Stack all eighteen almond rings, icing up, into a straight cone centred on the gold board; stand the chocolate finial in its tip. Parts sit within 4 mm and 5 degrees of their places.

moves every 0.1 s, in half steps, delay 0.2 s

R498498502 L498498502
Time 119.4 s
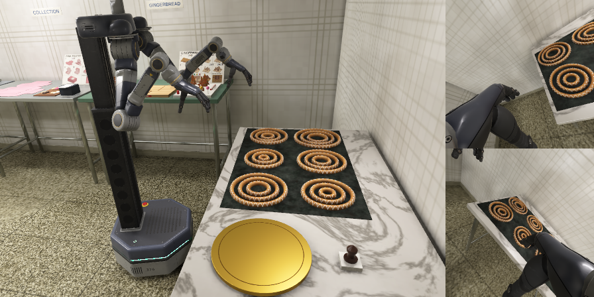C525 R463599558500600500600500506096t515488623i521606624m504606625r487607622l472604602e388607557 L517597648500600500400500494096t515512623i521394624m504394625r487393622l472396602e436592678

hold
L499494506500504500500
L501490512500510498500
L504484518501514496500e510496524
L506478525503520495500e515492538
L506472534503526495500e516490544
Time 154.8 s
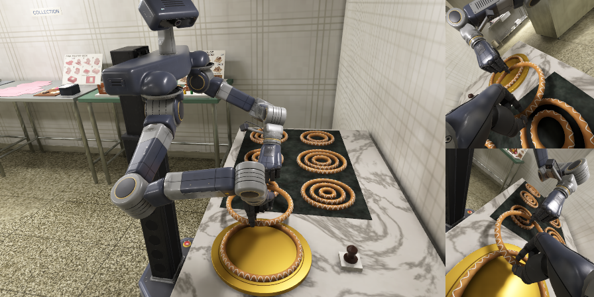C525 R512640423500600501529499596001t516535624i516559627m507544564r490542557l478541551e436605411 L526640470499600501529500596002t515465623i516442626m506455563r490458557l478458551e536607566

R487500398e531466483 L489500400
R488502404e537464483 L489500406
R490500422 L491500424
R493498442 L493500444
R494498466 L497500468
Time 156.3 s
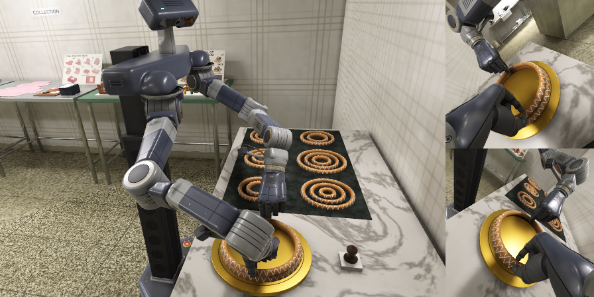C525 R508644382500600500528500596001t516536624i515559627m507544564r490542557l478541551e447594405 L522644429500600500528500596001t515465624i516441626m506455563r490457556l478458551e522596530

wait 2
Rt500503499i501494498 Lt500498499i501505498
R498500502t500499500i500499500 L499500504t500499500i500499500
R498498502t500498500i500501500 L499498504t500501500i500498500
R499496504t500497500i500502500 L499496504t500503500i499498500
R499492504t500496500i500503499 L499490504t500504500i499497500
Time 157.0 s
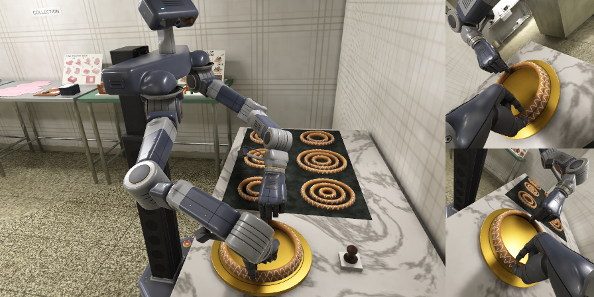C525 R508645382500600500528500596002t516535624i515560627m507544564r490542557l478541551e448595405 L522645429500600500528500596002t515465624i516440626m506455563r490457556l478458551e522596530

R499484504t500492500i499508499m500500502r500499502l500499502 L499482504t500506500i499493499m500500502r500501502l500501502
R499470504t500495500i499507499m500498504r500500504l500499504 L498470502i500495499m500499504r500501504l500501504
R499462506i500503499m500497505r500499503l500499503 L499462504m500500505l500501503
R508460519m500498504l501499505e499482494 L506458517m500501507r500501506l501502503
R518460535i500499500m500500502r500498504 L518462535i500501500l501502503e529488526
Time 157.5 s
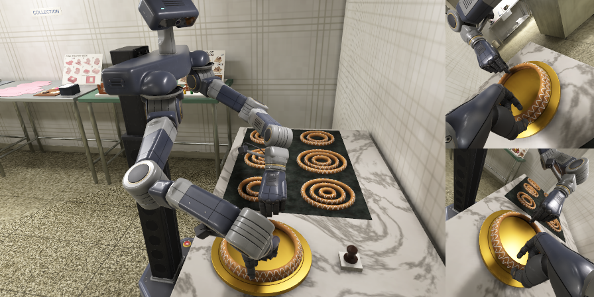C525 R508642382500600500529500596011t515529624i515566626m507544565r490541558l478541553e447594405 L522642429500600500528500596010t515470624i515435625m506455564r490458558l478459552e523595530

R534472560m500500502l501499504 L534472560m500501504r500501504l501501503e540498550
R551484581500498500500i500499500m499500502l500500502 L547486580500498500500m500500502r500500502e542512568
R557494590m499500502r500500502 L553496588t500501501m500500502l500500502e537520574
R555498590 L555498588r500500501e531520573
R555498588m500501502r500501501 L553498586e525518572
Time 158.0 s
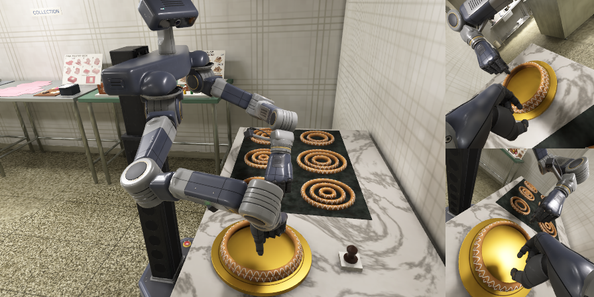C525 R516633394499600500528500596012t515527624i515567625m507542571r490539564l479539559e447592404 L529633441500600500528500596012t515472624i515433625m506457573r490460565l479461558e532594542

R554498586502498498500r500501501 L551498587e520516571
R555498588 L551498587500498500500e516514568
R555498590500498500500m500501501 L553498586
R555498590m500501501 L553498588
R555500588 L553500588502498502500
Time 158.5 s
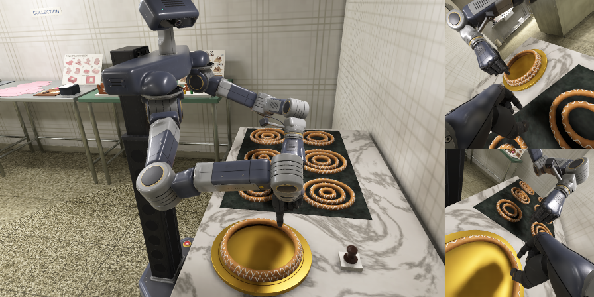C525 R532633418500600500527500596012t515527624i515567625m506542573r490540566l479539560e455596406 L544633465500600500527500596013t515473625i515433625m506456574r490460566l478462559e539600563

R554502586502498498500e555502514 L553502586e501506559
R554504586e559498515 L552504585500498500500e501504557
R555504588e562500521 L551506587e496506554
R555506588500498500500e565500526 L551508587e493506551
R555508588e566498530 L553508586502498500500
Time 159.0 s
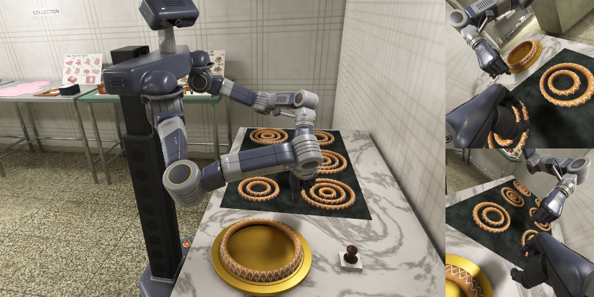C525 R547634442499600500525500597012t515527624i515567625m506543574r490540566l479539560e470598410 L560634488500600499525501597013t515473625i515433625m506456574r490460566l478462559e539603581

R555510588500498498500e567496534 L553510586
R554510586 L553510586500498500500
R554510586 L550510585
R555510588 L550512585500498500500
R553510588500498498500e566492557 L552510585
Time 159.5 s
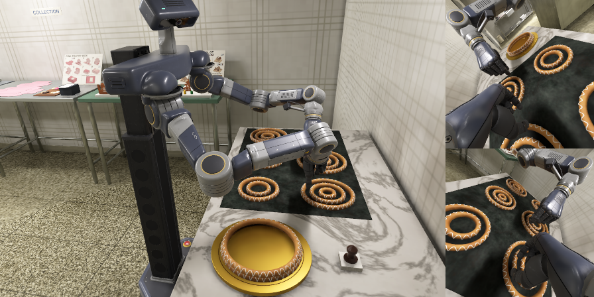C525 R563636466499600500523500597012t515527624i515567625m506543574r490540566l479539560e488597418 L575636512500600500523500597013t515473625i515433625m506456574r490460566l478462559e537604594

R553512586e565486561 L553512586
R554514584e563488568 L553512586502498500500
R552516583e560490575 L549516581
R548518577502498498500 L546520576
R537520561 L537522561
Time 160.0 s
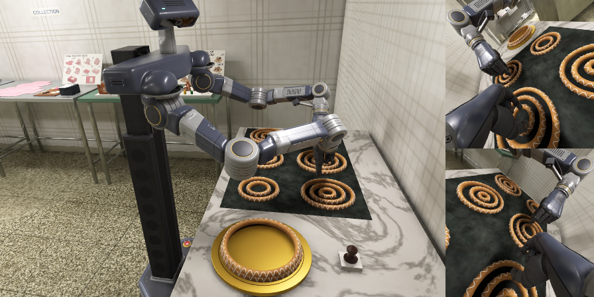C525 R579640489499600500522501597012t515527624i515567625m506543574r490540566l479539560e506595434 L589640535500600500522500598013t515473625i515433625m506456574r490460566l478462559e536603601

R527520545 L525520546
R514514526 L514512526
R505506511 L504504509
R500502502500500500500 L500500500
L498500498
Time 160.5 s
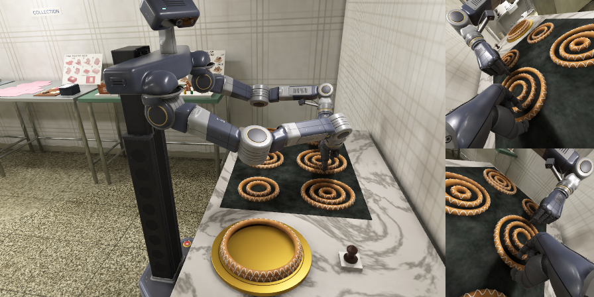C525 R589646505500600500521500598012t515527624i515567625m506543574r490540566l479539560e515594450 L599646551500600500522500598013t515473625i515433625m506456574r490460566l478462559e537600601

hold
hold
R496498499
hold
hold
L495496497
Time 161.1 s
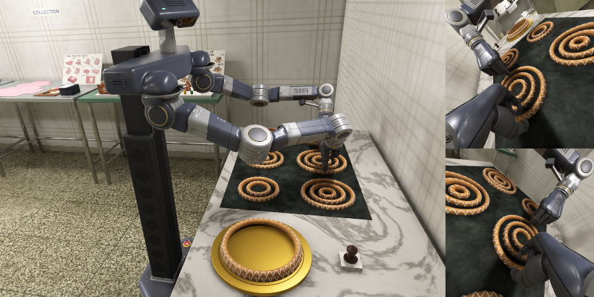C525 R589646505500600500521500598012t515527624i515567625m506543574r490540566l479539560e515594451 L599646551500600500522500598013t515473625i515433625m506456574r490460566l478462559e537600601

hold
L496498499
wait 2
R496512499t500505500i500496500 L498512498t500494500i500504500
R496524499 L498526498
R496526499i500495500 L496526499t500494500i500504500
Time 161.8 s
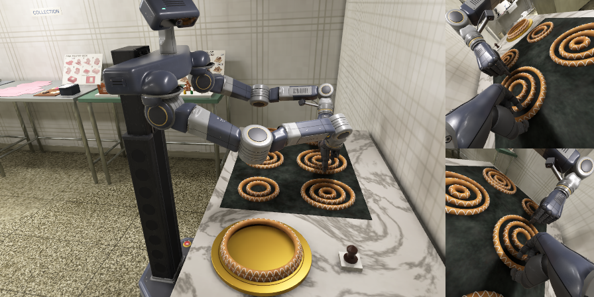C525 R589646505500600500521500598012t515527624i515567625m506543574r490540566l479539560e515594451 L599646550500600500522500598013t515473625i515433625m506456574r490460566l478462559e537600601

R498518498t499504500i500495500 L496518501t500495500i500504500e502500498
R498508498t499504500i500495500 Lt500495500i500504500
Rt500502500i501495500 L498504500t500500499i500504500
Rt500499500i501494500 L498504498t501497499i500501500
Rt500503499i500497499 Lt501493498i501505498m500500499r500500499l501499499
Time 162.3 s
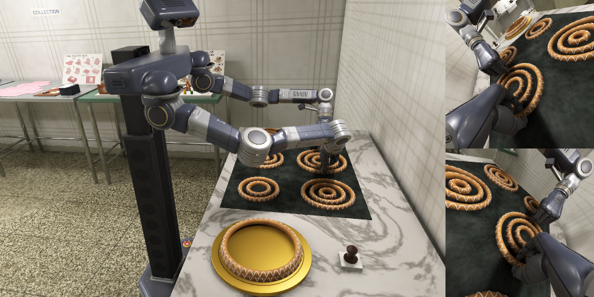C525 R589651505500600500521500598004t515533625i515560626m506543574r490540566l479539560e515596452 L599651551500600500522500598003t514465625i515439625m506456574r490460566l478462559e537601601

R498504498t501508498i501494498m500500498r500500498l500500499 Lt501490498i501506498m500500497r500500497l501499497
Rt501511497i501493497m500500497r500500497l501500497
Ri501492497m500500497 Li501507498m500500497r500500497l501500497
Rm500500497r500500497l501500497 Lm500500497r500500497
Rm500500497r500500497 Lm500500497l500500498
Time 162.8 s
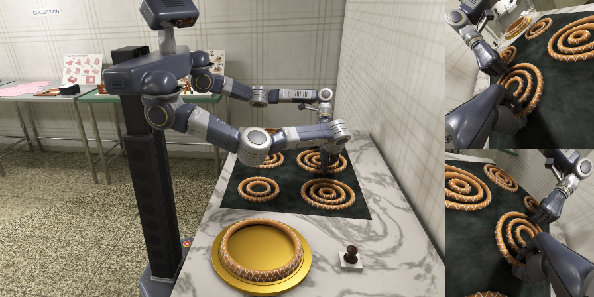C525 R589651505500600500521500598002t515533625i516558626m506543573r490540565l479539559e515596452 L599651551500600500522500598001t515464624i516440625m506456572r490460564l479461557e537601601

Rt500509498m500500497l500500498 Lm500500497r500500497l500500498
Rm500500497r499500497l500500498
Lm500500497r500499497l500499498
Rm500500497r500501498l500501498 L498502498
R498500498 L498500498m500500497
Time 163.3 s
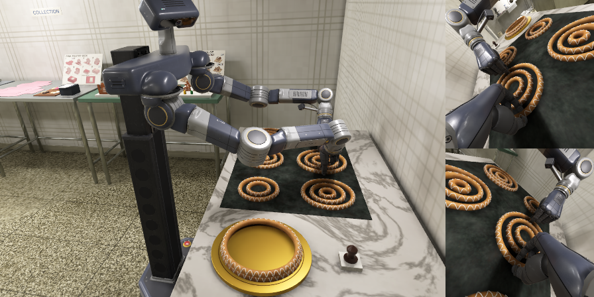C525 R589651505500600500522500598002t515534625i516558625m506544568r490540560l479539555e515596452 L599651551500600500522500598001t515464625i516440625m507456567r490460560l479461554e537601601

R498496498 L498496498
R498486498m500501498r499501499l500501499 L498488498m500499499r500499499l500499499
R495478497 L495478497
R490472490 L490472490
R481472480r500501499e492488473 L483472477
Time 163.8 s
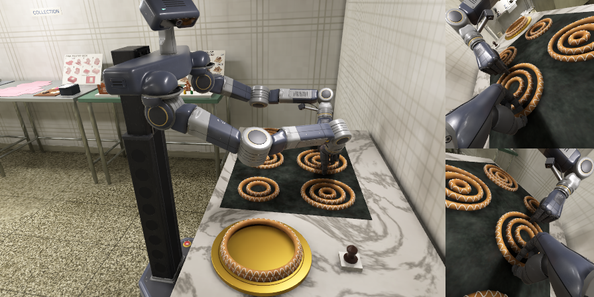C525 R589651505499600500522500598002t515534625i516558625m507544565r490541558l479540553e515596452 L599651551500600500522500598001t515464625i516440625m507456564r490459558l478460552e537601601

R468480458e479496452 L469478456
R454490435e463510435 L456488434
R445496420500502500500e449518428 L446496418
R441496413e443518431 L443498410
R439498411e438518436 L440498409498502500500
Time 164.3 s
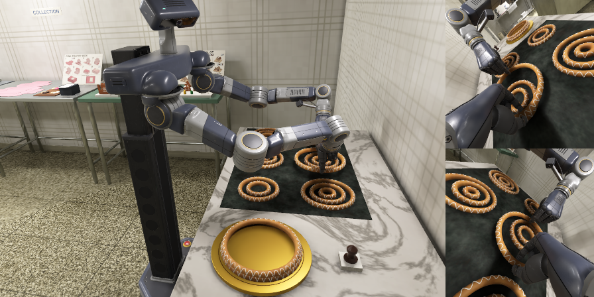C525 R585645498500600500522500598002t515534625i516558625m507545564r490542557l478541552e510596440 L595645544500600500522500598001t515464625i516440625m507455564r490458557l478459551e536603602

R439500413e436516443 L441498411
R439500413500502502500e435512449 L441498413
R439498413e434512455 L441498413500502500500
R439498413e436510461 L441500411
R439500413500500502500e437508465 L443498410498502500500
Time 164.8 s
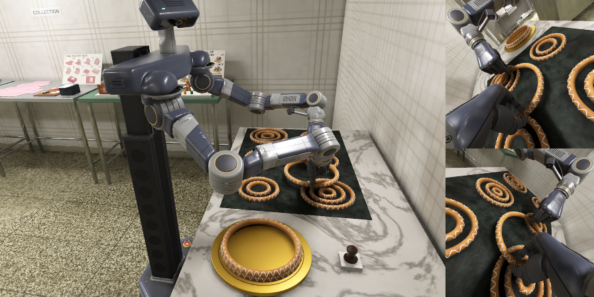C525 R567644472501600500524500597002t515534625i516558625m507545564r490542557l478541552e491600422 L578644517500600500523500597001t515464625i516441625m507455564r490458557l478459551e535608596

R439500413e436504470 L443498412
R439498413500502500500e437502473 L441498413498502498500
R440494415e440502479 L441496413500502498500
R440490415e447498481 L444490414
R445476420500500502500e455486482 L446474418
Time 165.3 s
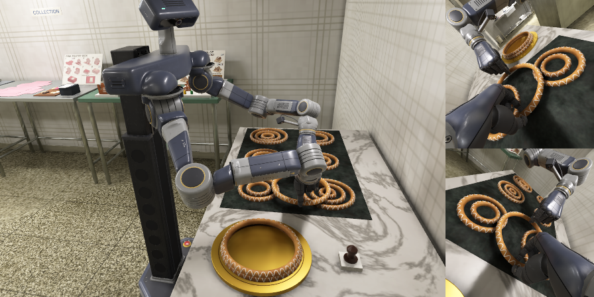C525 R552645450500600500525500597002t515534625i516558625m507545564r490542557l478541552e472602412 L564645495499600500524500597002t515464625i516441625m507455564r490458557l478459551e536609583

R448462424500502502500e461478482 L449462421498502500500
R445462422e462478484 L449464421
R443474419e462482488 L444476418
R442488415500502500500e465482490 L442488415498502498500
R442496415 L444496414
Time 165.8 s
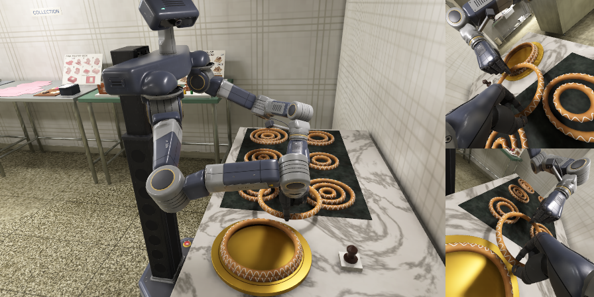C525 R537639426500600500527500596002t515534625i516558625m507545564r490542557l478541552e457600407 L549639471500600500526500597002t515465625i516441625m507455564r490458557l478459551e538603566

R441500413 L443500412500502500500
R442500415 L442500415
R444500416 L442500417e465474420
R447500422 L447500422498500498500e462472423
R454498435498502500500 L457500436
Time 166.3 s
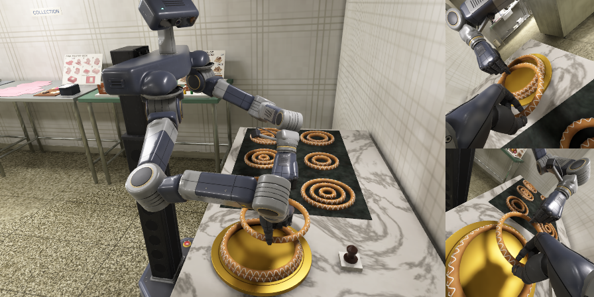C525 R519637400500600500528500596002t515534625i516558625m507545564r490542557l478541552e448596406 L532637444500600501528500596002t515465625i516441625m507455564r490458557l478459551e532598544

R465498453 L467500452t502491497i501506498r500499500
R480498474 L479498472
R491498488 L489496488
L496498499
hold
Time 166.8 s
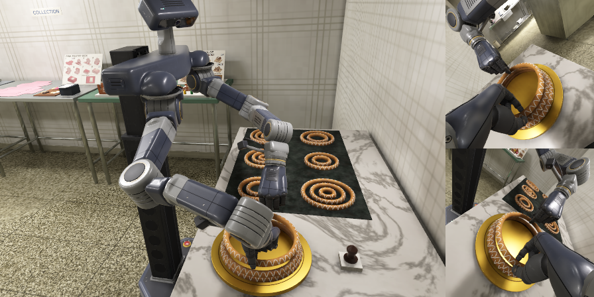C525 R508638384500600500529500596002t515534625i516558625m507545564r490542557l478541552e446593405 L522638428500600500528500596002t515465625i516441625m507455564r490457557l478459551e523593529

hold
hold
R499508504e504498499 L499510504
R499518506e506502499 L499520506
R499518506e506508501 L499518506
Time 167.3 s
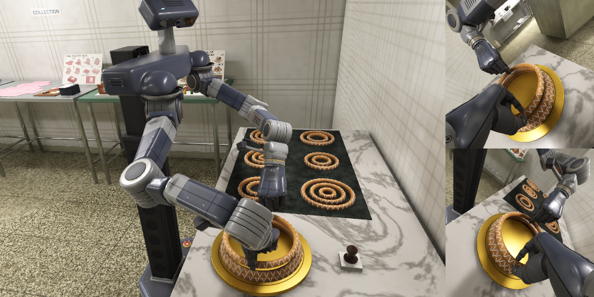C525 R508638383500600500529500596002t515534625i516558625m507545564r490542557l478541552e446592404 L521638427500600500528500596002t515464624i516441625m507455564r490457557l478459551e523593529

R499512504e506506501 L499510504
Re506500499
hold
hold
Rt501507498i501495499 Lt501494498i500505498
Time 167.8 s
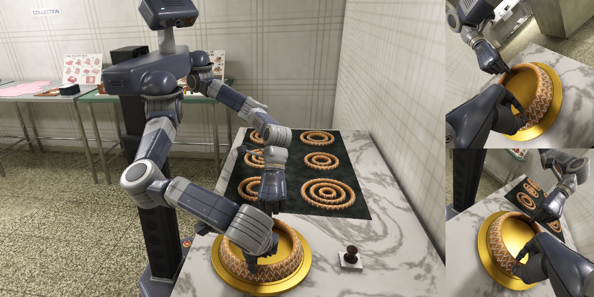C525 R508641383500600500529500596002t515534625i516558625m507545564r490542557l478541552e446593405 L522641428500600499528500596001t515464624i516441625m507455564r490457557l478459551e522595530

R498498502t500502499i500498499 L498498502t500498500i500502500
Rt500499500i500501500 Lt500501500i500499500
R499496504t500498500i500502500 L498496502t500502500i500498500
R499490504t500497500i500503500 L498490502t500503500i500497500
R498482502t500496500i500504500 L498482502t501504500i500496500
R498470502t500495500i499506500m500501503r500498503l500500502 L498470502t501506500i500496500m500500502r500500503l500501501
R499462506m500499507r500498506l500499503 L499462506t500505500i499497500m500503505r500500504l501502505
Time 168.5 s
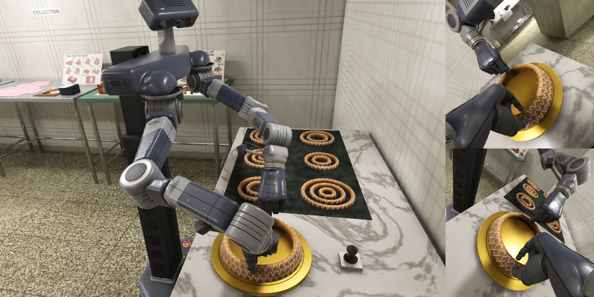C525 R508640384500600500528500596007t515531625i516561625m507545564r490542557l478541552e446593405 L522640428500600500528500596006t515467625i516438625m507455564r490457557l478459551e522594529

R502458520t500498500m500499504e497482495 L501458522m500501504r500500504l500501504
R505458540500498500500m500497505l501498504e486472493 L503460542r500503504l500501503
R512470571500496500500m500499504r500500502e479490499 L508472572500498500500m500500502r500502504l500500502
R518486596500496500500m500500505r500500502l501499503e480514504 L512486598502496502500e548522583
R521494608502496500500t500501500m500501502r500500502e489524507 L513494610502496502500m499500502r500500502l501500502e544526595
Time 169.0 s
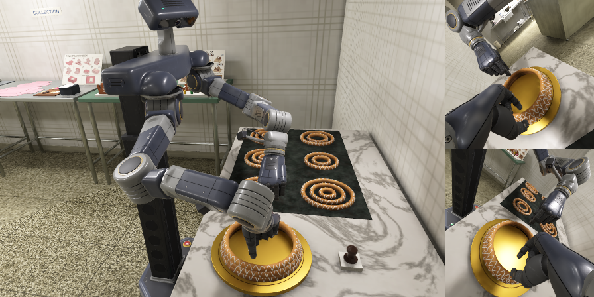C525 R509630389500600499527501596013t515527625i515566626m507543571r490540563l479539556e443588404 L522630434500600499528501596013t515473625i515434625m507456568r490459563l478461556e527592533

R522496608502496500500m499501501r500500502l500500502e497524507 L513498610500496500500m499500502r500500502e534528597
R522498606500496500500e505522505 L512500608500494500500m500500502l500500502e524530595
R522500606500494500500m500500501e513518503 L512500608502494502500m500500502e515528593
R522500606502494500500e521516503 L512500608502494502500m500500502l500500501e507526593
R522498608502494500500e528516504 L512500608502494502500m500500502e499526595
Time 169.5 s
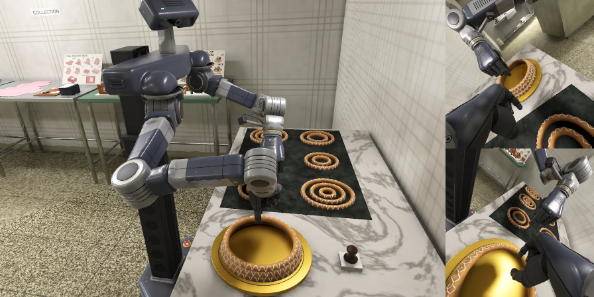C525 R515629415500600499524501597012t515527625i515566626m506543574r490540566l479539559e440593405 L526629460501600499523501597013t515473625i515433625m506457571r490460566l479461558e538600560

R522498606502492500500e535514502 L512500608502494502500e493526594
R522500606502492500500e542510503 L512502608500494500500m500499502e484526594
R524504605500494500500e548514505 L510504606500494500500e474526594
R524504607500494498500e558522511 L510506606502494502500e467526590
R522506606502492498500e563520514 L512508606502492502500e458526587
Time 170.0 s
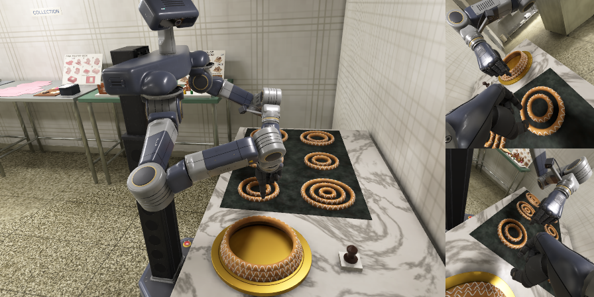C525 R523630447499600500516500599012t515528625i515566626m507543574r490540566l479539560e448597406 L530630492501600499516501599013t515473625i515434625m506457574r490460566l479461559e536608587

R522508606502492500500e567510515 L512508606502492500500e450524587
R524508605500492500500e574504518 L512510606502492502500e441522583
R524508605500492498500e577502523 L512510606500494502500e433522577
R524508605502492498500e578502529 L512510606500494500500e428520572
R522508604502492500500e580502535 L510510606502492500500
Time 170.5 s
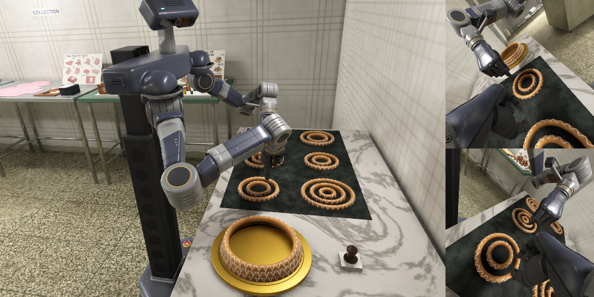C525 R530632476499600499509501600012t515528625i515566626m507543574r490540566l479539560e466600410 L534632521500600500509500600013t515473625i515434625m506457574r490460566l479461559e523615611

R522508604500492500500e581498541 L509510605502492502500
R524508603500492498500e581496547 L511510604502492502500
R524508603502492498500e578496556 L513510604500494500500
R524508603502494498500e573496561 L511508604500494500500
R524508603502494500500e571494568 L511508602502492502500
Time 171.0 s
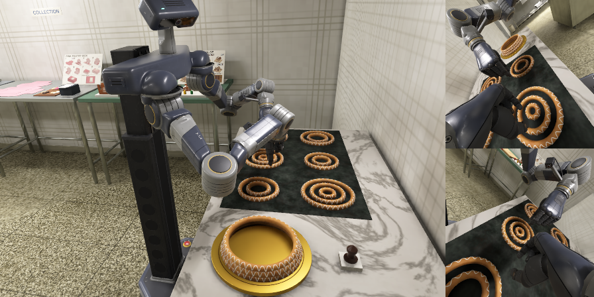C525 R536634502499600499502501600012t515528625i515566626m507543574r490540566l479539560e489599420 L537634547500600500502500600013t515473625i515434625m506457574r490460566l479461559e502620628

R523508601500494500500 L511508602502492502500
R521508602500494498500 L513510602502494500500
R522508604502492498500 L513510602500494500500
R521508602502494498500e547490588 L513508602500494500500
R521508602502494498500e541484591 L511508600502494500500
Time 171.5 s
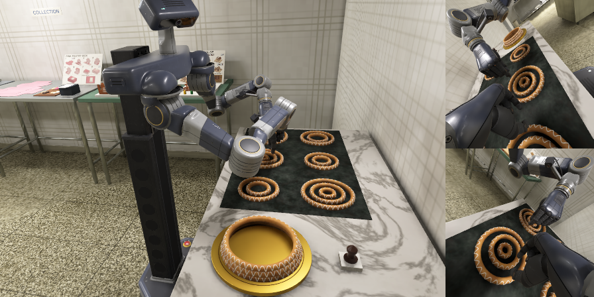C525 R543637534499600499495501600012t515528625i515566626m507543574r490540566l479539560e508598440 L541638578500600500495500600013t515473625i515434625m506457574r490460566l479461559e483621635

R521510602502494500500e534488597 L511510600502494500500
R521512602502496500500e525492601 L512510600502494500500
R520514598502496498500e517490601 L514514597
R518518590502496498500 L513518591502496502500
R514520573 L508520572
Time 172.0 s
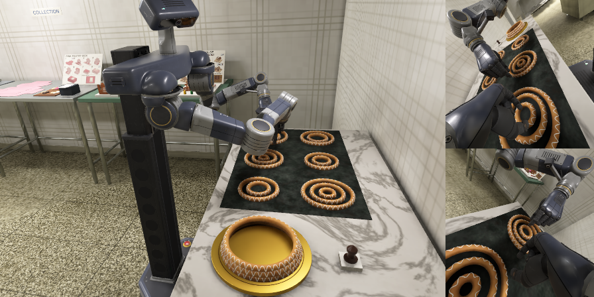C525 R549641563499600500489500599012t515528625i515566626m507543574r490540566l479539560e519595467 L545641606500600499489501599013t515473625i515434625m506457574r490460566l479461559e475618638

R510520551502498498500 L506518552502498500500e500488508
R506514527 L502512528e499490506
R503506512 L501506512
R500500502 L498502502
R498498500500500500500
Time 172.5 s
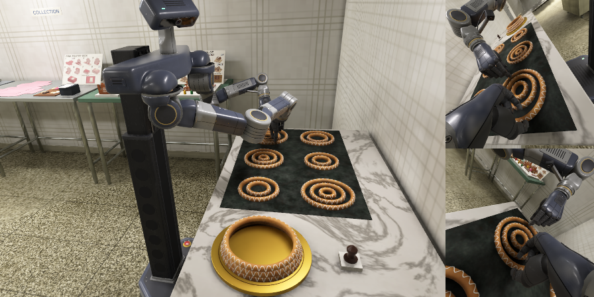C525 R553646579500600500487500599012t515528625i515566626m507543574r490540566l479539560e519594487 L547646622500600500487500599013t515473625i515434625m506457574r490460566l479461559e475614641

R498498498
hold
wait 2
R497500497
R497500495 L500498498
hold
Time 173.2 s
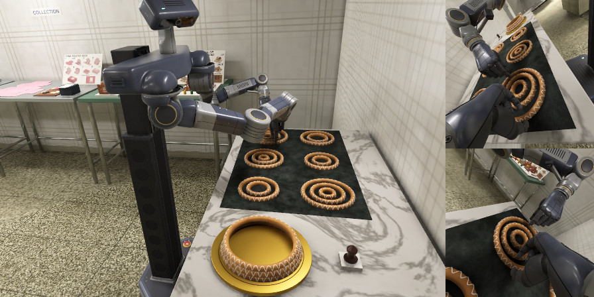C525 R553646579500600500487500599012t515528625i515566626m507543574r490540566l479539560e519594488 L547646622500600500487500599013t515473625i515434625m506457574r490460566l479461559e475614641

R497498497
hold
hold
R497512497t500506500i501494500 L498512498t500494500i500505500
R499526494 L498526498
R497526497t500506500i500494500 L498526498t500494500i500505500
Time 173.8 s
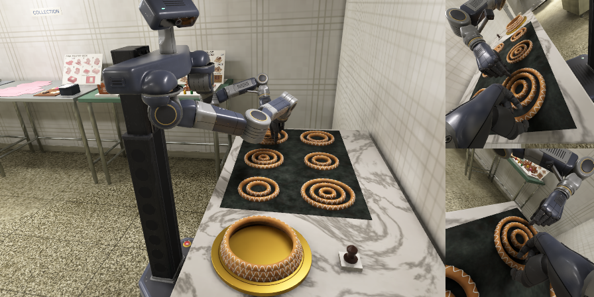C525 R553646578500600500487500599012t515528625i515566626m507543574r490540566l479539560e519594487 L547646622500600500487500599013t515473625i515434625m506457574r490460566l479461559e475614641

R498516500t500506500i500496500 L498518498t500495500i501505500
R498510500t500506500i500499500 Lt500495500i500503500
R498504500t500506499i500500499 Lt500495500i500500499
Rt500504498i501494498
Rt500507497i501489497m500500497r500500498l500501498 Lt501495498i501507498m500500499r500500499
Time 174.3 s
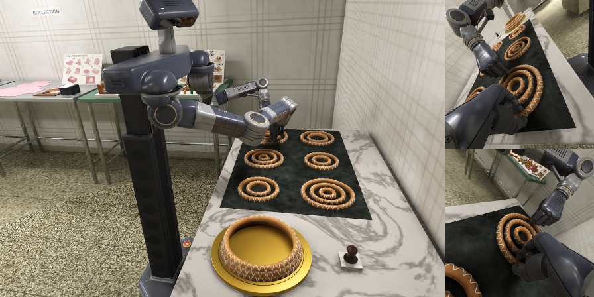C525 R553651578500600500487500599001t515536625i515561626m507543574r490540566l479539560e518596488 L547651622500600500487500599002t515464625i515439626m506456575r490460566l479461559e474616640

Rt501508497i502489497r500500497l501500497 Lt501492497i502511498m500500497r500500497l500500497
Rm500500497r500500497l501501497 Ll501500497
Ri501492498m500500497r500500497l501501497 Lm500500497r500500497
Rm500500497r500500497 Lm500500497r500500497l501499498
Lm500500497l500500498
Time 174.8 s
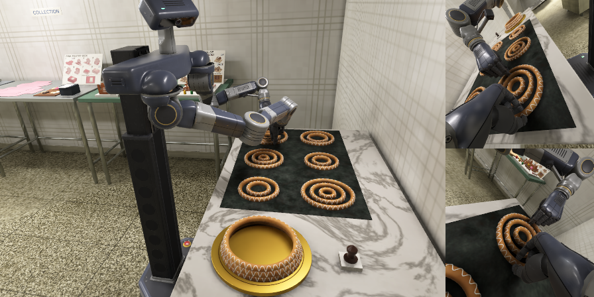C525 R553651579500600500487500599000t515536624i516559625m507543572r490540563l479539557e518596488 L547651622500600500487500599000t515463624i516440626m506456572r490460564l479461557e475616640

Rm500500497r500500497l500500498 Lm500500497r500500497l500500498
Lm500500497r500500497l500500498
Rm500500497r500501498l500500498
Lm500500497r499499498l500499498
R498500498m500501497r500501499l500501499 L496500501
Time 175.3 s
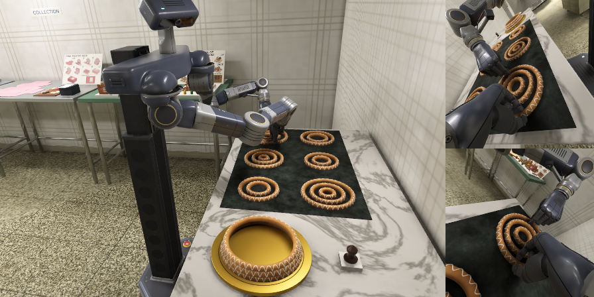C525 R553651579500600500487500599000t515536624i516559626m507544566r490540559l479540553e518596488 L547651622500600500487500599000t515463625i516440626m507456567r491460559l479460553e475616640

R498496498 L498496500
R498488498r500501499l500501499 L498486500m500499498r500499499l500499499
R497478497 L498478498
R495472487 L495474489
R491472471 L492474473
R488480445500502500500e507496441 L488480449500502500500e498504498
